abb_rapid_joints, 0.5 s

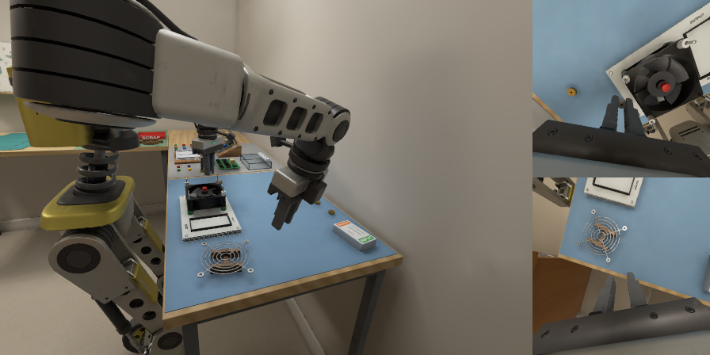R joints 113 75 -123 104 -70 80 -98, 368 -345 152, -16 25 -96, 86 52 0, 22. L joints 93 36 -111 135 -102 75 56, 275 106 104, 0 0 -100, -70 -72 0, 12. Torso joints 432. Base. Camera 190 -723 399, 32 88 -36, 94 -33 5
T_ROB_R: MoveAbsJ [112.5,75.3,-122.5,103.7,-69.6,80.4,-97.8], vmax, fine, tool0;
T_ROB_R: g_MoveTo 21.6;
T_ROB_L: MoveAbsJ [93.5,35.9,-110.7,134.6,-101.5,74.9,55.5], vmax, fine, tool0;
T_ROB_L: g_MoveTo 11.6;
Set_torso [431.9];
Set_base [0.0,0.0,0.0];

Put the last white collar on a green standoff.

T_ROB_R: MoveAbsJ [112.8,75.3,-122.4,103.8,-69.5,80.8,-97.7], vmax, fine, tool0;
T_ROB_L: MoveAbsJ [93.4,10.2,-102.0,130.5,-95.1,79.1,76.3], vmax, fine, tool0;
T_ROB_L: g_MoveTo 0.3;
Set_torso [429.9];
